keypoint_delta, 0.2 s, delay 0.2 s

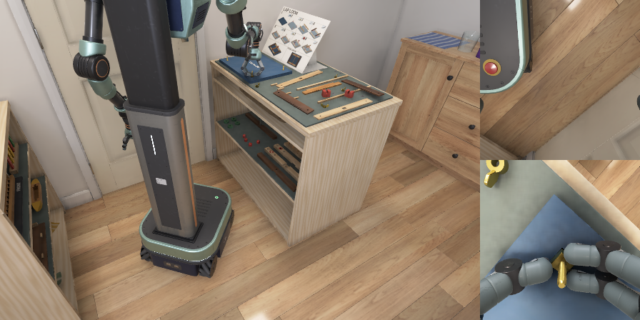R 70 648 1541, -1 99 -16, -96 4 28, 9, tips 0 -14 129, 12 11 130, -12 11 130. L -535 931 1238, -6 100 1, -95 -6 30, 126, tips 0 75 145, 12 -74 147, -12 -74 147. Base. Camera 1480, 0 62 78, 100 0 0

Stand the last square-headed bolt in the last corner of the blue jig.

R498501493496502519513502514t500503499i500498499m500498499 L500500500 B500500500
